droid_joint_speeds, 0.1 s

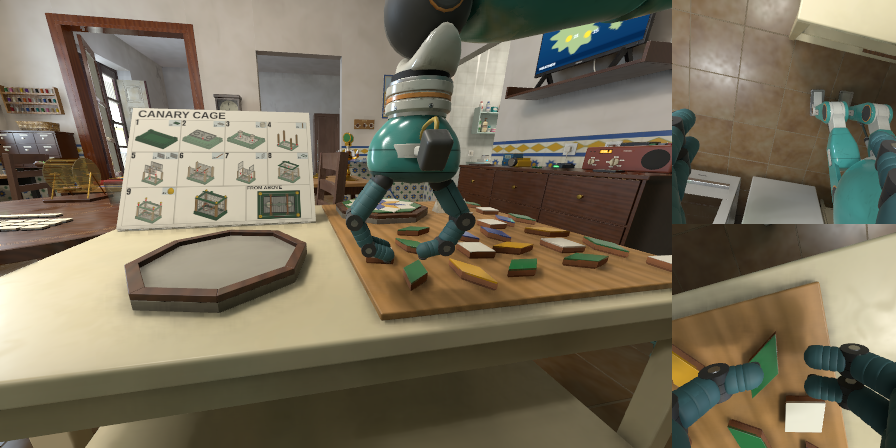R joints 114 77 -85 132 93 -77 10, 397 -184 43, 0 0 -100, 36 93 0, 27, tips 0 -23 130, 12 21 131, -12 21 131. L joints 145 119 -77 131 -53 113 -40, 289 357 268, 0 0 -100, 0 -100 0, 126, tips 0 75 145, 12 -74 147, -12 -74 147. Torso joints 366. Base. Head -19 16. Camera 181 -30 155, 91 -31 -27, -32 -95 0

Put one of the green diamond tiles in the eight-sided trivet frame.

[0.13, 0.18, -0.21, 0.00, 0.04, 0.11, -0.23, 0.79, 0.000, 0.000, 0.000, 0.000, 0.000, 0.000, 0.000, 0.000, 0.000, 0.00, 0.00, 0.00, 0.00, 0.00, 0.00, 0.00, 0.00, 0.000, 0.000, 0.000, 0.000, 0.000, 0.000, 0.000, 0.000, 0.000, -0.001, 0.000, 0.000, 0.00, 0.00, 0.00]
